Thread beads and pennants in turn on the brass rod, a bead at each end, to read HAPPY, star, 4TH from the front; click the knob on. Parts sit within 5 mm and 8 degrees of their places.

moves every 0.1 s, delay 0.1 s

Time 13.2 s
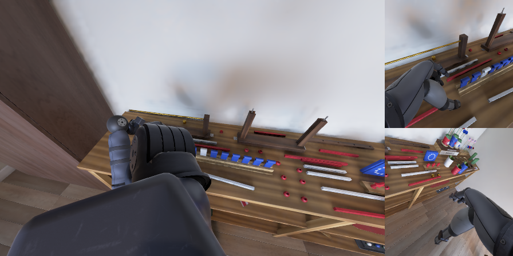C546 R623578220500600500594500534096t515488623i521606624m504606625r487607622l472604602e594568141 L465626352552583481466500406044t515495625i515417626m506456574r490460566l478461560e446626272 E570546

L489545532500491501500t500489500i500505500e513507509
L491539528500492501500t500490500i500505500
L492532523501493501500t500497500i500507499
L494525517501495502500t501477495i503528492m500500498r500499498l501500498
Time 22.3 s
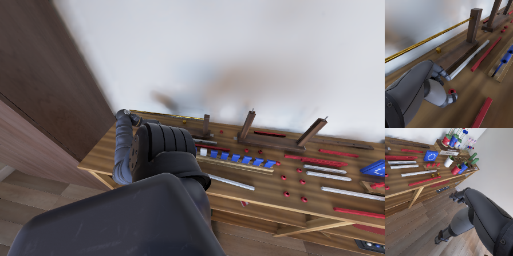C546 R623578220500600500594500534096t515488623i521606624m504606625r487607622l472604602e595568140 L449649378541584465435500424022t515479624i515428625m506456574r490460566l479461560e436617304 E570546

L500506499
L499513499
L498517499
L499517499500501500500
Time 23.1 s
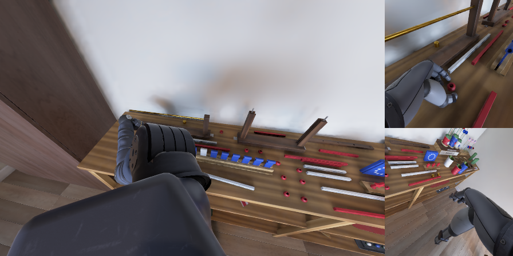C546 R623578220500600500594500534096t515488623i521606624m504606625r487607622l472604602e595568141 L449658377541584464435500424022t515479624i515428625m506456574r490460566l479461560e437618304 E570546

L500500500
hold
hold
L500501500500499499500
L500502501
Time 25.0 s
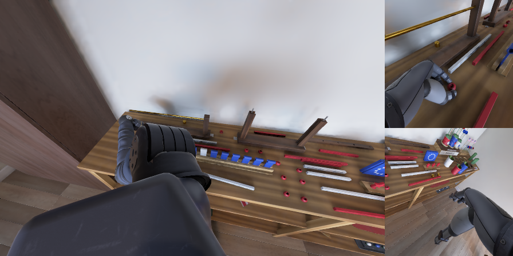C546 R623578220500600500594500534096t515488623i521606624m504606625r487607622l472604602e595568141 L449658378542584465435500424010t515471625i515437626m506456574r490460566l479461560e437618305 E570546

Lt502483495i503516495
Lt502483495m500500497r500500497l501499497
Lm500500497r500500497l501499497
Lm500500497
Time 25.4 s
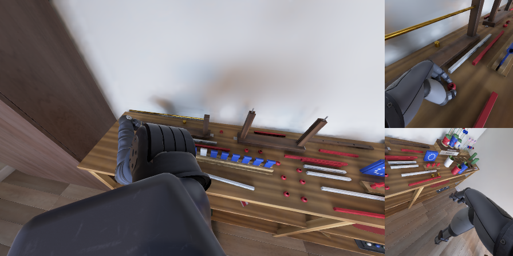C546 R623578220500600500594500534096t515488623i521606624m504606625r487607622l472604602e595568141 L449658378542584465435500424008t515470624i516438625m506456570r490460562l479460556e437618305 E570546

L500499500i502516494m500500497r500500497l500500498
L499493500500500501500
L496486501499501503500m500500497r500499497l500500498
L492478502499501507500
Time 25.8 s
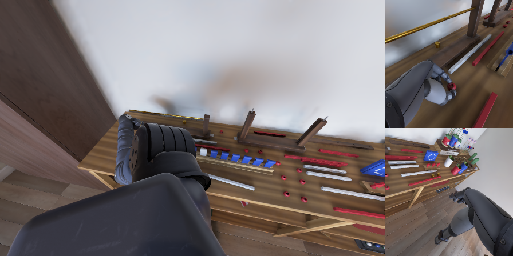C546 R623578220500600500594500534096t515488623i521606624m504606625r487607622l472604602e595568141 L448655378540584464435499424008t515470624i516438625m506456567r490460559l479460553e436618305 E570546

L487472504499501510500m500500497r500499498l500499498
L482465507499502514500
L477460509499502519500
L472459513500502523500m500499498r499499499l500499499
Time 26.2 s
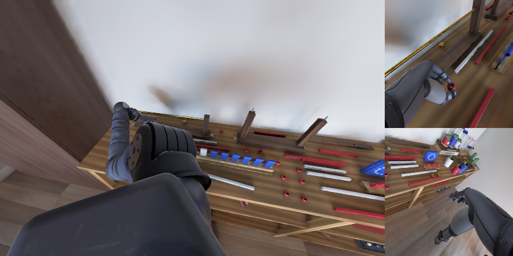C546 R623578220500600500594500534096t515488623i521606624m504606625r487607622l472604602e595568141 L440641381520591463435483426008t515470624i516438625m506456564r490459557l478459552e428609308 E570546

L468460516500502526500
L465463520501503529500
L463468524502503530500
L463474527503502529500
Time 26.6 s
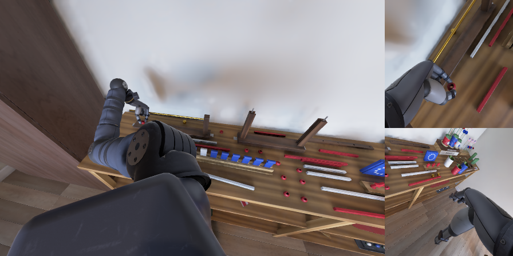C546 R623578220500600500594500534096t515488623i521606624m504606625r487607622l472604602e595568141 L425626388484592464443461427009t515470624i516438625m506455562r490458556l478458551e421597314 E570546

L462480529504502530500e498477520
L461488530505503530500e508493520
L462496531506504529500e513504518
L465506529507504528500e515512513
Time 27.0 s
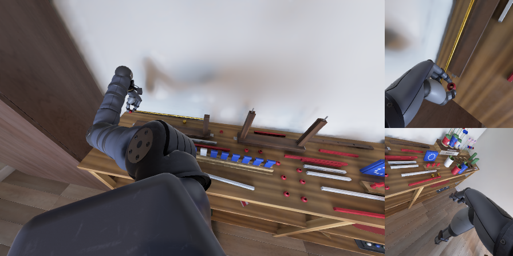C546 R623578220500600500594500534096t515488623i521606624m504606625r487607622l472604602e595568141 L406618402444578471462445426009t515470624i516438625m506455562r490458556l478458551e420587323 E570546

L469513526507503527500e513513507
L475517522506503523500e507508503
L481519517505504518500
L487520511504503514500
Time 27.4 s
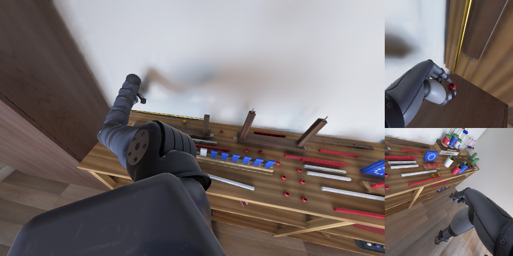C546 R623578220500600500594500534096t515488623i521606624m504606625r487607622l472604602e595568141 L392622414417552481481441421009t515470624i516439625m506455562r490458556l478458551e425590328 E570546

L492518507504502510500
L496511503
hold
L501501500500501500500
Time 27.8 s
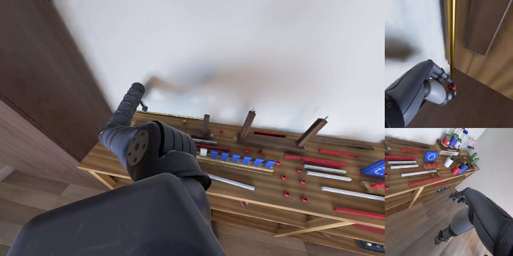C546 R623578220500600500594500534096t515488623i521606624m504606625r487607622l472604602e595568141 L389627416412545484485442420009t515470624i516439625m506455562r490458556l478458551e426592327 E570546

hold
L500500500501500500500
L500500499507500499500
L500500498513500497500
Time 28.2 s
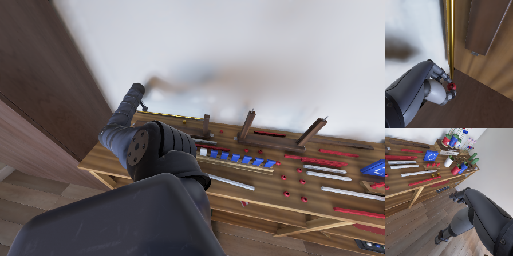C546 R623578220500600500594500534096t515488623i521606624m504606625r487607622l472604602e594568140 L390627416412546487484446417009t515470624i516439625m506455562r490458556l478458551e425593325 E570546

L500500497519500496500
L501499496524500496500
L501499496527500496500
L501499496529500495500
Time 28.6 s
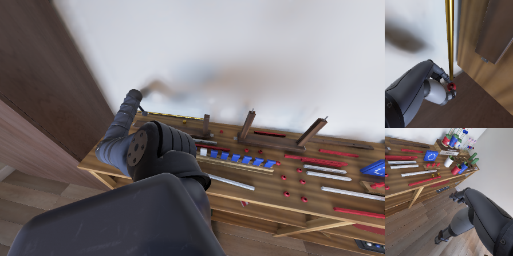C546 R623578220500600500594500534096t515488623i521606624m504606625r487607622l472604602e595568141 L390627416416553504482479404009t515470624i516439625m506455562r490458556l478458551e424603313 E570546

L501500496528500495500
L500501497526500496500
L501501498521500497500
L501501498516500498500
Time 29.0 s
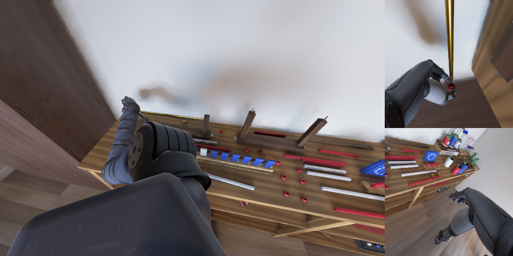C546 R623578220500600500594500534096t515488623i521606624m504606625r487607622l472604602e595568141 L391627415419554525482518403009t515470624i516439625m506455562r490458556l478458551e431615301 E570546

L500501499509500499500
hold
hold
hold
L508500499
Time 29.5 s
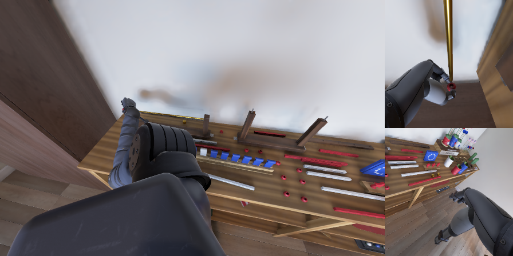C546 R623578220500600500594500534096t515488623i521606624m504606625r487607622l472604602e595568141 L391627415420552529482526405009t515470624i516439625m506455562r490458556l478458551e434618299 E570546

L516500498
L517500497
L513500498
L510500498
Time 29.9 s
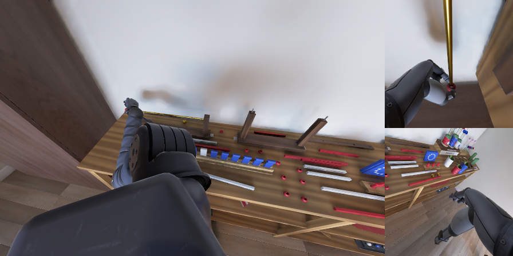C546 R623578220500600500594500534096t515488623i521606624m504606625r487607622l472604602e594568141 L397627414420552529482526405009t515470624i516439625m506455562r490458556l478458551e437620298 E570546

L510500498
L514500497
L519500496
L519500497
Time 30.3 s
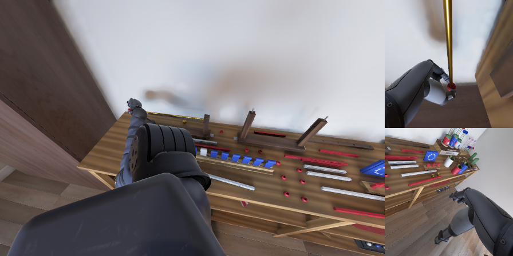C546 R623578220500600500594500534096t515488623i521606624m504606625r487607622l472604602e595568141 L403627413420552529482526405009t515470624i516438625m506455562r490458556l478458551e441623297 E570546

L514500498
L507500499
hold
Lt503483495i502515495r500499499
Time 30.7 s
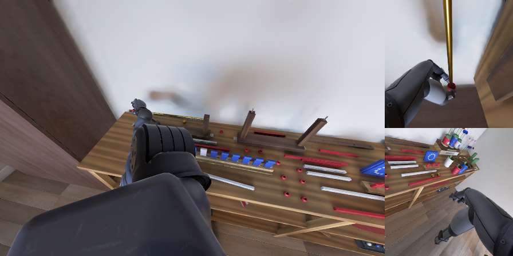C546 R623578220500600500594500534096t515488623i521606624m504606625r487607622l472604602e594568141 L408627412420552529482526405009t515470624i516438625m506455562r490458556l478458551e443624297 E570546

hold
Lt502487496i502511496r500499500
L500499499t500496499i501504499r500500501
Lt499501500i500499500
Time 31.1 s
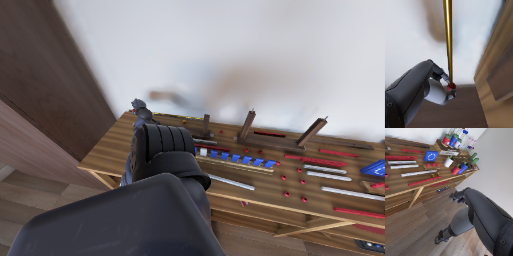C546 R623578220500600500594500534096t515488623i521606624m504606625r487607622l472604602e595568141 L408627412420552529482526405009t516470624i515438625m506455562r490457556l478458551e443624297 E570546

L500499500t499503500i500498500r500501500
L500497499500501500500t499503500i500497500
L504491497500503500500t499504500i500496500
L509485495499505499500t500506500i500493500m500501505r500502503l500501504
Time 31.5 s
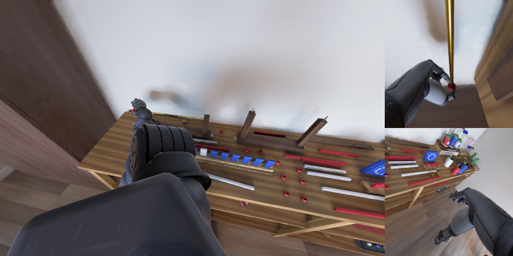C546 R623578220500600500594500534096t515488623i521606624m504606625r487607622l472604602e595568141 L408626412420552530482526405013t516473624i516436625m506455562r490458556l478458551e442624297 E570546

L517480493498508499500t500505500m500502507r500501506l500501503
L525478491497511499500t500503500i500496500m500501508r500501506l501502506
L534476489496516499500m500500506l500501503
L542475488495520499500m500500505r500500502l500500503
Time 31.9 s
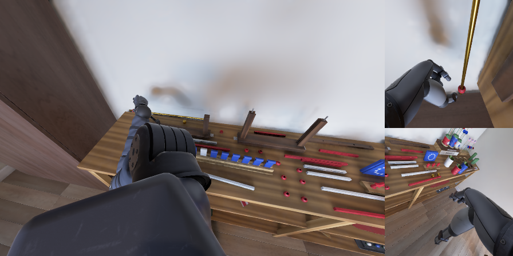C546 R623578220500600500594500534096t515488623i521606624m504606625r487607622l472604602e595568141 L415618409425554538471524407021t515478624i516429625m506457569r490460561l478460554e435620293 E570546

L550479487494524498500r500500502l500500502
L556483487493527498500r500500502
L558488487493528498500r500500502e475471499
L559492487492528497500r500500502l501500501e490488504
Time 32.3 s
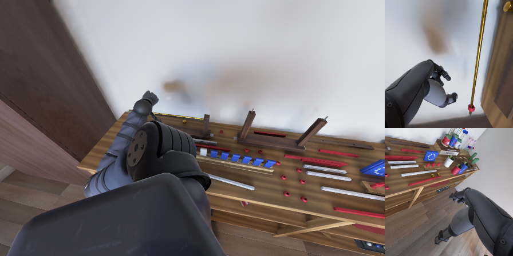C546 R623578220500600500594500534096t515488623i521606624m504606625r487607622l472604602e595568141 L441609403446560559436516425021t515479624i516428625m507457574r490460564l478460558e420606289 E570546

L560494487492529496500e501500510
L561494487493530496500e502500514
L560496487493530497500l500501501e500497519
L559497486493529497500e504499524
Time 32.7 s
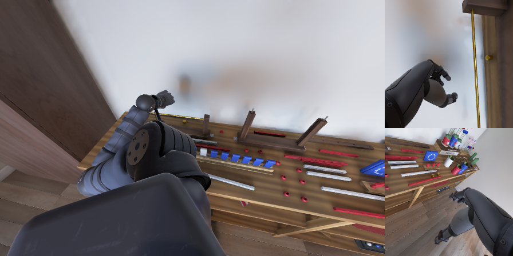C546 R623578220500600500594500534096t515488623i521606624m504606625r487607622l472604602e594568141 L468607397477569568410512458021t515479624i516428625m507457574r490460566l479460559e420605294 E570546

L557499487493529496500e504497528
L557500488493530495500e502492532
L556502489492530495500e505492535
L554504489492529495500m500500501
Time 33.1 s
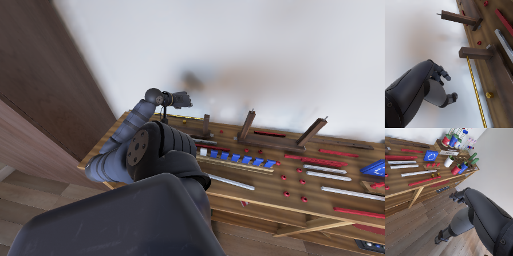C546 R623578220500600500594500534096t515488623i521606624m504606625r487607622l472604602e595568141 L492607391507576565401514494021t515478624i516428625m507457574r490460566l478461560e421603304 E570546

L553505490493529495500
L551507490493529495500
L549509490493529495500
L548511491493529495500
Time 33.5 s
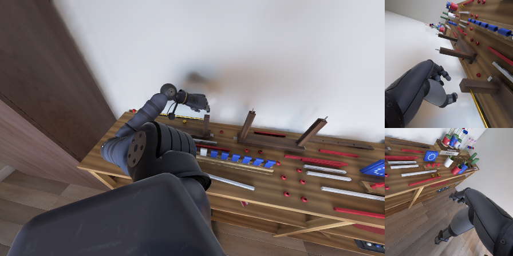C546 R623578220500600500594500534096t515488623i521606624m504606625r487607622l472604602e595568141 L519610385540581542411523540021t515478624i516428625m507457574r490460566l478461560e431601325 E570546

L545512491493528495500
L541513491494526496500
L535512492495523497500
L528509494495519497500
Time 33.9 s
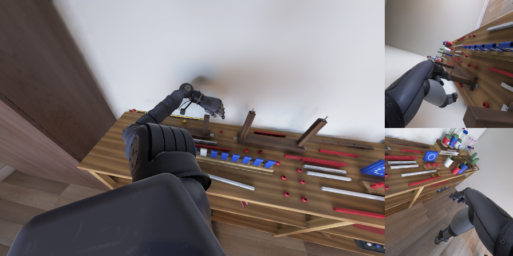C546 R623578220500600500594500534096t515488623i521606624m504606625r487607622l472604602e594568140 L539616379557581514437533570021t515478624i516428625m507457574r490460566l478461560e445599340 E570546

L521507496497514497500
L515505497498510498500
L508503498
Le501497503
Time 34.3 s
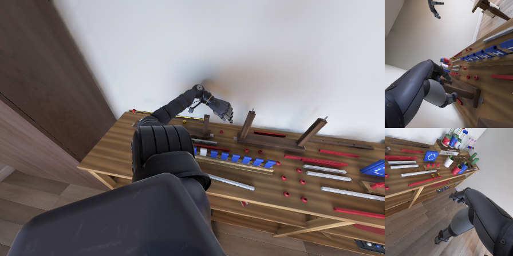C546 R623578220500600500594500534096t515488623i521606624m504606625r487607622l472604602e594568140 L548619377561579498453538579021t515478624i516428625m507457574r490460566l478461560e454598346 E570546

L499500499500500500500
hold
L500500499
L500501495502503501500t500495499i500505499m500500499r500500499l501500499
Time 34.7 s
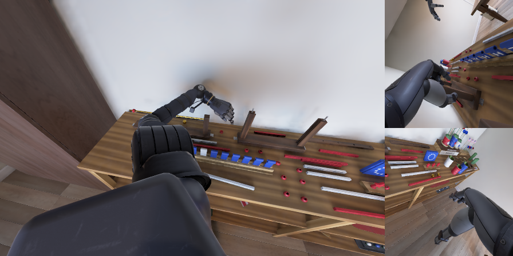C546 R623578220500600500594500534096t515488623i521606624m504606625r487607622l472604602e595568141 L548619377561579498453539579021t515478624i516428625m507457574r490460566l478461560e454597347 E570546

L499502489505506501500t500499500i499500500m500499500r501500500l501500500
L497502483508509502500t500494499i500506499m500500499r500500499l500499499
L495504479510511503500t500502501i500498501m500500501r500500501l500500501
L495506474513514503500t500501500
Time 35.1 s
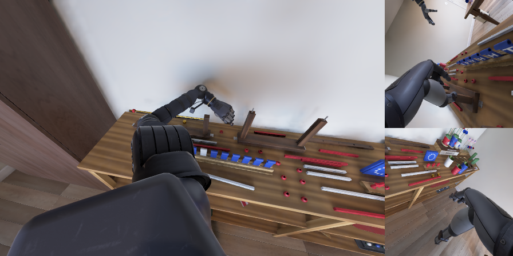C546 R623578220500600500594500534096t515488623i521606624m504606625r487607622l472604602e595568141 L547620371559581499461530587016t515475624i515432625m507457574r490460566l479461559e452596346 E570546

L495508469516517504500t500503501l500500501
L494510465518520504500e492490502
L493512463518521505500
L492513464517520505500
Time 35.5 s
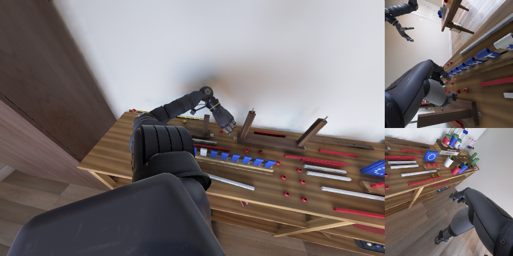C546 R623578220500600500594500534096t515488623i521606624m504606625r487607622l472604602e595568141 L544624357554584504486504599020t515478625i516429626m507457575r490460567l478461560e448593347 E570546

L493513468516518504500
L495512474513515503500
L496511479510513503500
L496509484508510502500
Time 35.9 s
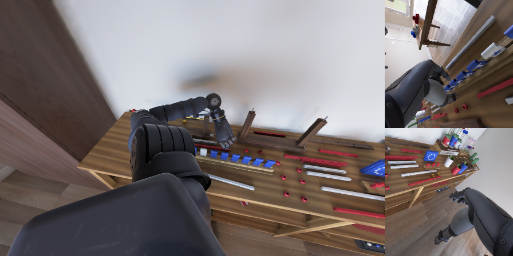C546 R623578220500600500594500534096t515488623i521606624m504606625r487607622l472604602e595568141 L542629345552585510509483598020t515478625i516429626m507457575r490460567l478461560e447591347 E570546

L497507488506507502500
L498504493
L500501498501501500500
L500500500
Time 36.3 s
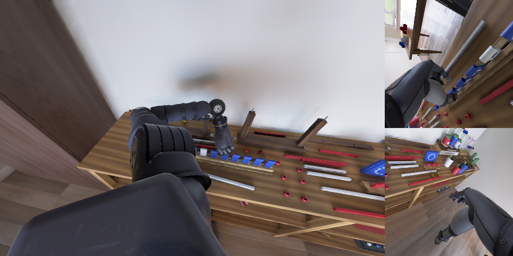C546 R623578220500600500594500534096t515488623i521606624m504606625r487607622l472604602e595568141 L540632340551585512521474594020t515478625i515429626m507457575r490460567l478461560e447589348 E570546

hold
L500501500
L500506500
L500512500
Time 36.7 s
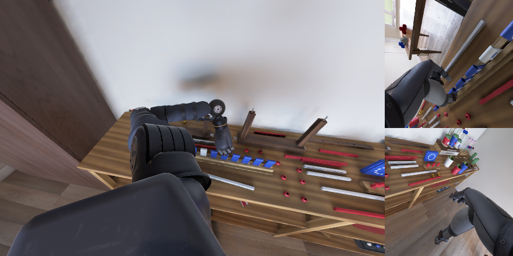C546 R623578220500600500594500534096t515488623i521606624m504606625r487607622l472604602e595568141 L540634340551585512521474594020t515478625i515429626m507457575r490460567l478461560e447589348 E570546

L500515500
L500516501
L500514501499499500500
L500509500
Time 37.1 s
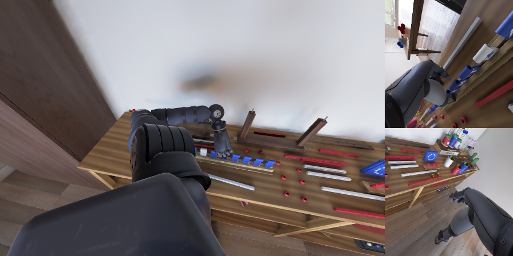C546 R623578220500600500594500534096t515488623i521606624m504606625r487607622l472604602e594568141 L540640340551585512520475595020t515478625i515429626m507457575r490460567l478461560e447591347 E570546

L500505499500500500500
hold
hold
hold
L500499501t500493500i500506500
